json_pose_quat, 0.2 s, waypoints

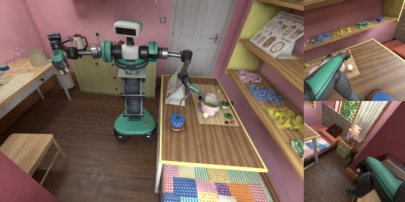R 416 -411 1205, -1 17 -99, 100 10 1, 39, tips 15 10 125, 15 83 126, 6 44 74, -10 40 66, -21 39 59. L 505 505 998, 40 -5 -92, -12 -99 0, 96, tips 15 36 107, 21 -129 107, 4 -130 108, -13 -129 105, -31 -124 85. Base. Camera 1343 130 1705, -77 5 -64, 4 100 3
{"right": {"position": [0.416, -0.411, 1.205], "rotation": [0.059, -0.669, -0.738, -0.060], "gripper": 0.039, "thumb": [0.015, 0.010, 0.125], "index": [0.015, 0.083, 0.126], "middle": [0.006, 0.044, 0.074], "ring": [-0.010, 0.040, 0.066], "little": [-0.021, 0.039, 0.059]}, "left": {"position": [0.505, 0.505, 0.998], "rotation": [0.012, 0.977, -0.059, 0.205], "gripper": 0.096, "thumb": [0.015, 0.036, 0.107], "index": [0.021, -0.129, 0.107], "middle": [0.004, -0.130, 0.108], "ring": [-0.013, -0.129, 0.105], "little": [-0.031, -0.124, 0.085]}, "base": [0.000, 0.000, 0.000]}

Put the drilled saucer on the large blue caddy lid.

{"right": {"position": [0.417, -0.411, 1.205], "rotation": [0.062, -0.668, -0.739, -0.061], "index": [0.015, 0.084, 0.126]}, "left": {"position": [0.496, 0.515, 1.018], "thumb": [0.015, 0.031, 0.111], "index": [0.021, -0.125, 0.112], "middle": [0.004, -0.125, 0.113], "ring": [-0.012, -0.124, 0.110], "little": [-0.029, -0.119, 0.090]}}
